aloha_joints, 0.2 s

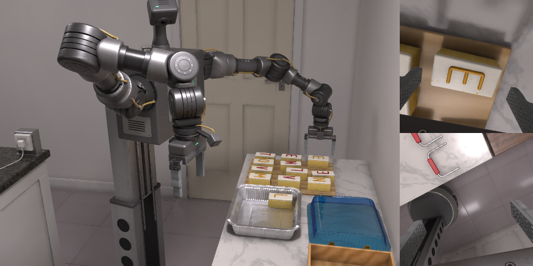R joints -21 128 20 114 -69 29 133, 413 -481 419, 0 0 -100, 0 -100 0, 110. L joints 80 55 -117 56 -57 14 18, 506 612 85, 0 0 -100, 98 21 0, 110. Torso joints 914. Base. Camera 910 -1368 932, -43 83 -35, 89 45 -3
[1.399, 0.964, -2.043, 0.976, -0.991, 0.247, 0.317, 1.00, -0.361, 2.231, 0.342, 1.997, -1.202, 0.509, 2.329, 1.00, 0.914, 0.000, 0.000, 0.000]

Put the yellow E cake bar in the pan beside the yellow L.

[1.399, 0.963, -2.043, 0.979, -0.991, 0.243, 0.321, 1.00, -0.363, 2.232, 0.343, 1.995, -1.201, 0.510, 2.328, 1.00, 0.914, 0.000, 0.000, 0.000]
